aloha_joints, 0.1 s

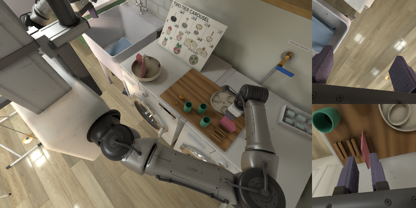R joints 103 75 -107 101 -87 86 -54, 469 -479 146, -1 0 -100, 98 -19 -1, 22. L joints 70 75 -36 121 109 -111 -20, 375 377 319, 7 -20 -98, -94 -34 0, 94. Torso joints 476. Base. Camera 37 -388 770, 35 31 -88, 64 -77 -2
[1.223, 1.308, -0.629, 2.109, 1.908, -1.934, -0.357, 1.00, 1.801, 1.313, -1.865, 1.761, -1.522, 1.495, -0.939, 0.23, 0.476, 0.000, 0.000, 0.000]

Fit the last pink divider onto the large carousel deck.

[1.223, 1.308, -0.629, 2.109, 1.907, -1.935, -0.358, 1.00, 1.782, 1.328, -1.864, 1.722, -1.537, 1.478, -1.061, 0.23, 0.476, 0.000, 0.000, 0.000]
